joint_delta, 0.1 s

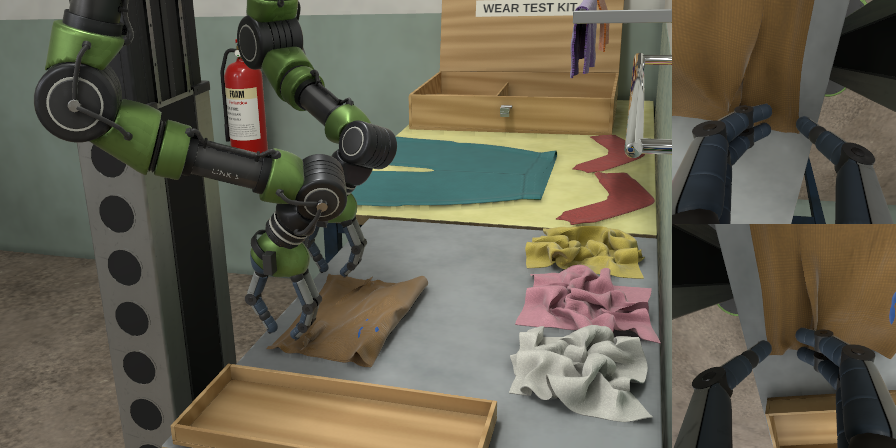R joints -29 -26 96 19 -105 28, 163 -138 837, 0 0 -100, 100 -1 0, 26, tips 0 -22 145, 12 21 147, -12 21 147. L joints -38 -24 95 23 -103 36, 162 105 836, 0 0 -100, -100 1 0, 26, tips 0 22 146, 12 -21 146, -12 -21 147. Torso joints 824. Base. Camera 628 -1185 1405, -32 89 -34, 95 32 -5

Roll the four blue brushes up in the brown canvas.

R497510469500520496499t500500500i500500500m500500500 L505514466495516488499t500500500i500500500m500500500 B500500500
